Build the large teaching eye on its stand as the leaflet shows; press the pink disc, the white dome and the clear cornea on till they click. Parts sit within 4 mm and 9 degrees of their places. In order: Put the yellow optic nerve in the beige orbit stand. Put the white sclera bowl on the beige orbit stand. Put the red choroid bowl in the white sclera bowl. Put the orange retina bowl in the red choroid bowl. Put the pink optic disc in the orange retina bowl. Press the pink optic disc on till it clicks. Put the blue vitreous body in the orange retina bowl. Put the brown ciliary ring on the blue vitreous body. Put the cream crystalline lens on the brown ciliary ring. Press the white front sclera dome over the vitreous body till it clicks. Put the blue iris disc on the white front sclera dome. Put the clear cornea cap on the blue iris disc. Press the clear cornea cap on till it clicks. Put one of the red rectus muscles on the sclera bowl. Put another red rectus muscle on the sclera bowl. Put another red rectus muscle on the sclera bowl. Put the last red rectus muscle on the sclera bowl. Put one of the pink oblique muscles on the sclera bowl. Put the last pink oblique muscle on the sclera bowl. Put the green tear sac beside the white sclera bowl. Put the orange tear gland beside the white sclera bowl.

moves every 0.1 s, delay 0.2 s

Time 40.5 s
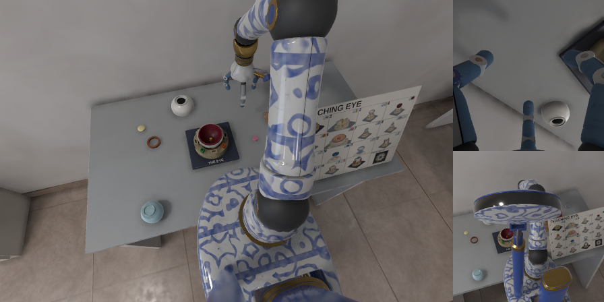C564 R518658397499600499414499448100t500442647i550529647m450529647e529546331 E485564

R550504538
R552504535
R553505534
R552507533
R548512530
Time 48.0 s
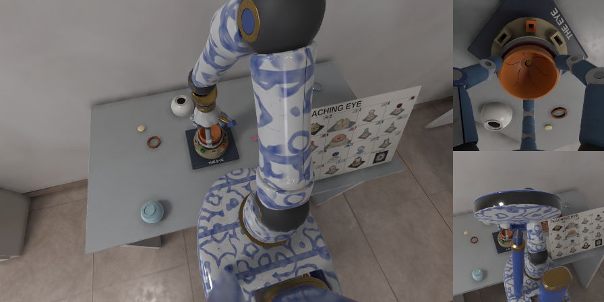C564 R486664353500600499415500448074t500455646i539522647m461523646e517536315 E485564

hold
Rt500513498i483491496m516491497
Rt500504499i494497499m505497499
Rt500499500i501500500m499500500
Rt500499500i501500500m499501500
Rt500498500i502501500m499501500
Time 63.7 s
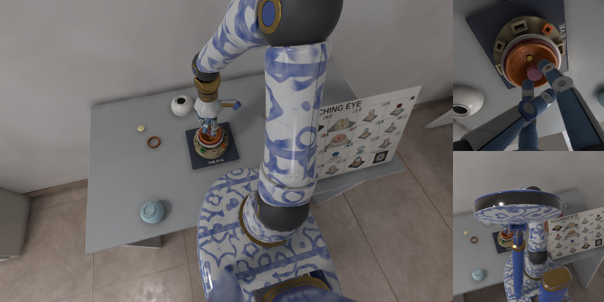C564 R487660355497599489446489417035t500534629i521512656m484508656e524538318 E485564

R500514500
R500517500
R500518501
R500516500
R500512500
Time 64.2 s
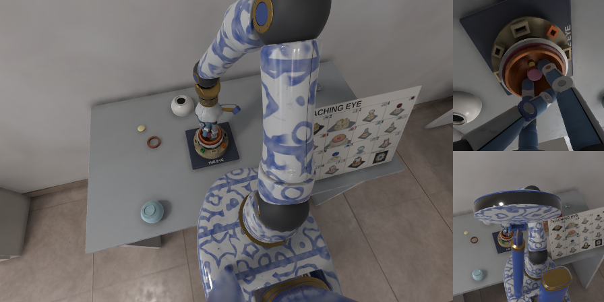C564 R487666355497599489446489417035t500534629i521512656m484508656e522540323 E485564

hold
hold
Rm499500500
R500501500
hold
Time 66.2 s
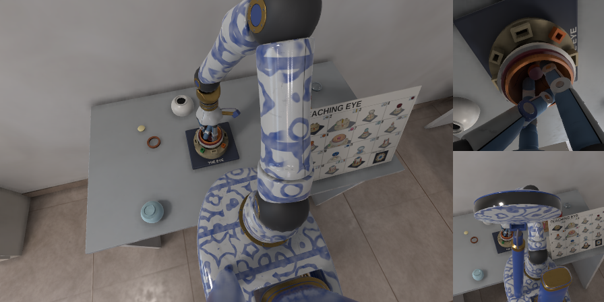C564 R486670355497599489446489417034t500534629i523513657m488508655e521543326 E485564

hold
Ri505500500
hold
hold
R500495500i501503500m499500500
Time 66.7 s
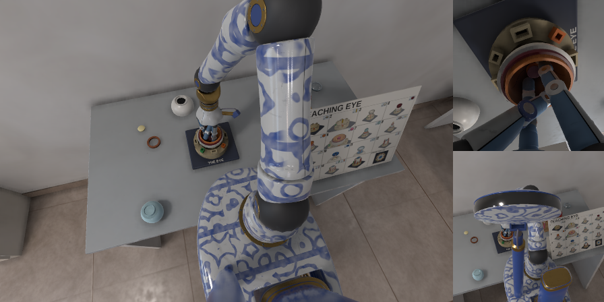C564 R487670355497599489446489417033t500534629i522511657m487508655e521543326 E485564

R500490500i501503500
R500485500i500502500
R500481500i501501500
R500478500i501500500
R500476500i501500500
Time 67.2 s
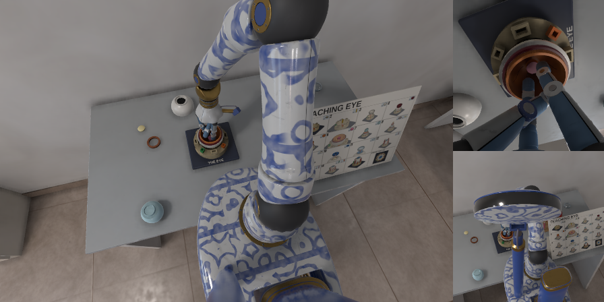C564 R487666355497599489446490417031t500534629i518511656m486508655e522541324 E485564

R500478500i501500500
R500483500i501500500
R500490500i501501500
Ri501501500
R500500500i501501500
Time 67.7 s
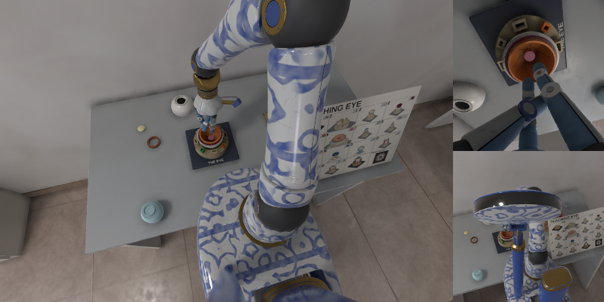C564 R487655355497599490446490417028t500534629i513508655m486508655e524536316 E485564

Ri501500500
Rt500499501
Rt500485512i512507503m491505502
Rt500455524i532519503m472516501
Rt500425525i549529498m454527496
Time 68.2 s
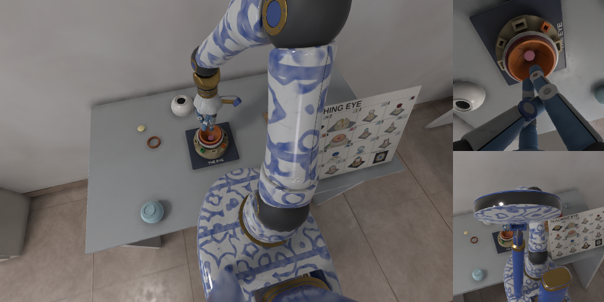C564 R487655355497599489446489417024t500534630i509505654m486508655e524536316 E485564

Rt500405508i551530491m451528490
Rt500424494i539522489m464521489
Ri524513490m481511492
hold
Rt500495498m497502499
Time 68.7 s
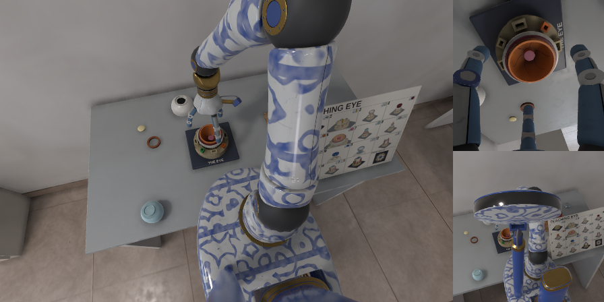C564 R487655355497599489446489417132t500428651i563536651m434538649e524536316 E485564

R501499500
R505498499501499497500t500499500
R511496498502499493500
R520493496503499487500
R527490494504499482500
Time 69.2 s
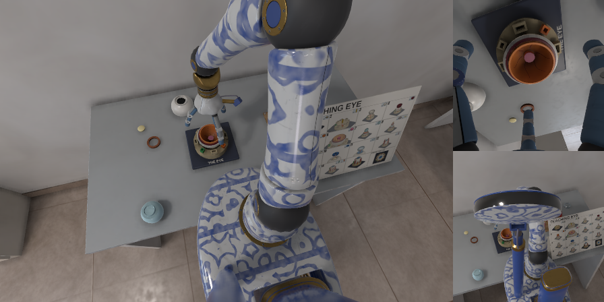C564 R488655355500600490446492416142t500418647i571540647m429541647e524536315 E485564

R531491493505499480500
R530495493505499480500
R522502496503499485500
R512508498502500492500
R504508499
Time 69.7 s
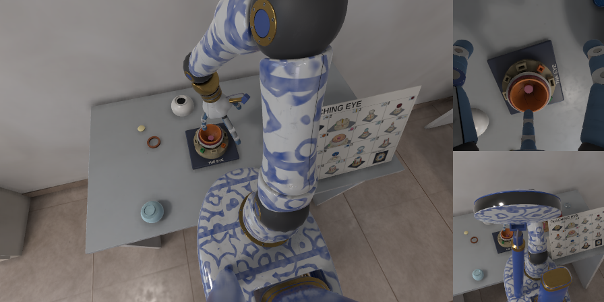C564 R503651352529596498448514416142t500418647i571540647m429541647e520533309 E485564

R501503500500500499500
R500500500
hold
R500501500
R500508499
R501516499
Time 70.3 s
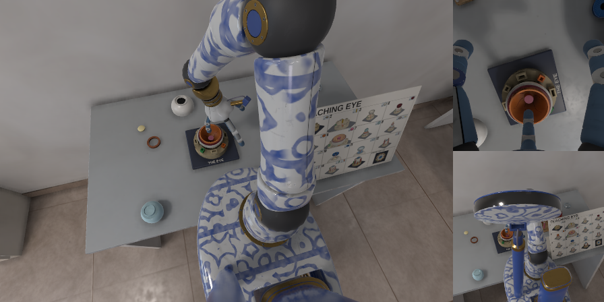C564 R505654352534594498449517416142t500418647i571540647m429541647e518534311 E485564

R501522499500500499500
R501522499
R501517500e491507509
R500510500
R501507500
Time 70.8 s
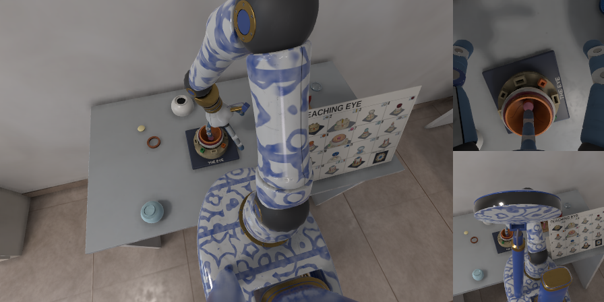C564 R505662351535594498449517416142t500418647i571540647m429541647e516538317 E485564

R501507500
R503510500
R503512500m503498501
R503513500
R503514499m504497502
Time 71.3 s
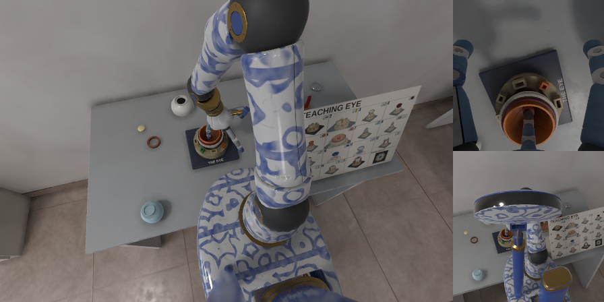C564 R505665352532595499449516416142t500418647i571540647m427543645e514539318 E485564

R503515499m504496503
R502516499m505495504
R502515499m506495504
R499501502500500500500m507494504
Rm508493504
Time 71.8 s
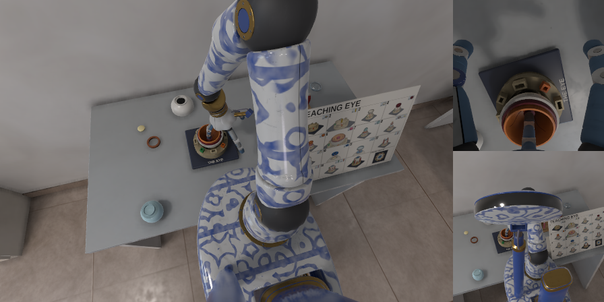C564 R505667352526597500448514416142t500418647i571540647m426544644e516538319 E485564

Rm505495503
Rm499500500
hold
R501501500m499501499
R501500500m499501499
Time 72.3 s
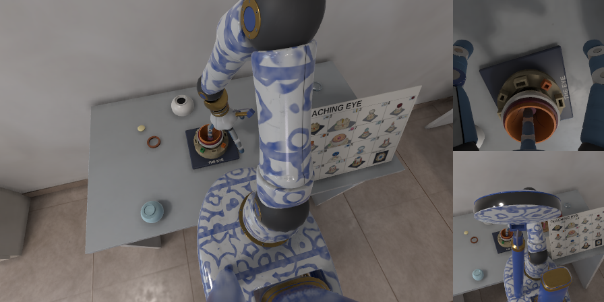C564 R505667352523597500447513416142t500418647i571540647m431539648e518537317 E485564

R501499500
R501498500m500501500
R500493499500500497500m500501500
R499486499499500495500m500501500
R498479499499501494500
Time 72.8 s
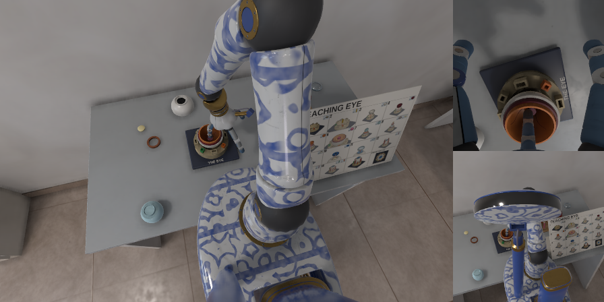C564 R506666352525597500448513416142t500418647i571540647m429540647e518538317 E485564

R498476499499501494500
R498477499499500494500
R498481499499500495500
R499488500
hold
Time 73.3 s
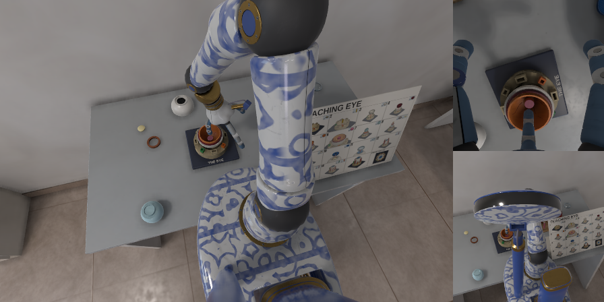C564 R505656352534594498449517416142t500418647i571540647m429541647e517535312 E485564

hold
hold
R499509499
R499518499
R499524500500500501500
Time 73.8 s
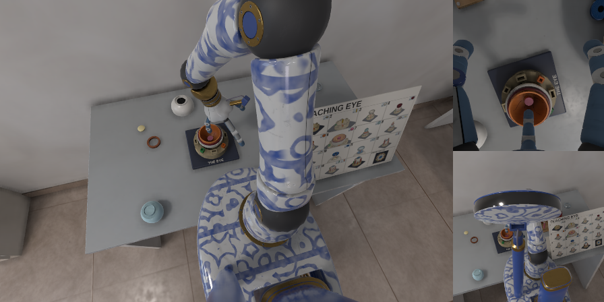C564 R505653351536593498449518416142t500418647i571540647m429541647e517534311 E485564

R499524500500500502500
R500517499
R500510499
R501507500
R502508500
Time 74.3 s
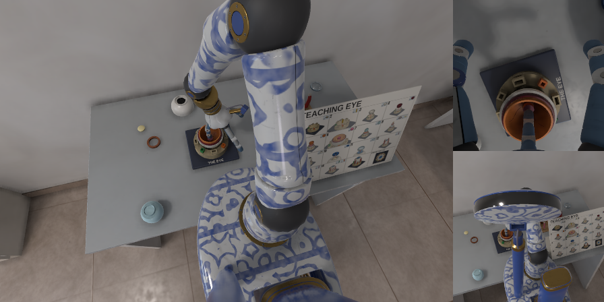C564 R504664351535594498449517416142t500418647i571540647m429541647e514539317 E485564

R503510500
R503512500
R502513500m501499501
R502514499
R502514499m501498501
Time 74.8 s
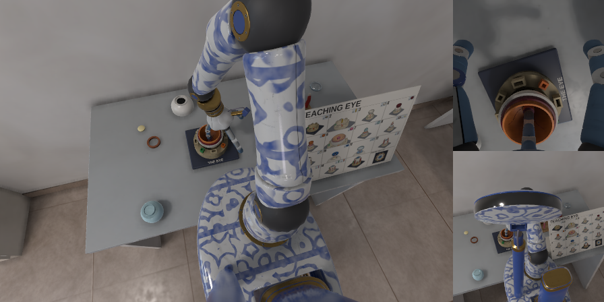C564 R504666352530595499448515416142t500418647i571540647m429542646e515539319 E485564

R503515499
R502515500
R502516499m501497502
R501516499m502496503
R502517499
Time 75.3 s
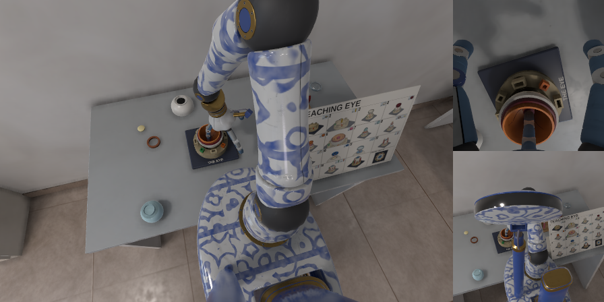C564 R504667352526597500448514416142t500418647i571540647m428543645e516538319 E485564

R501517499m502495503
hold
hold
Rm502494502
R499511499m502494502
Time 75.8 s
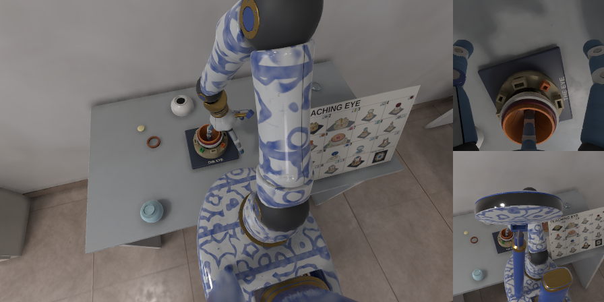C564 R505667352523597500448513416142t500418647i571540647m429543646e517538319 E485564

R497504499
R496498499m502494502
R496491499
R498481499m500496501
R499473499m499501499
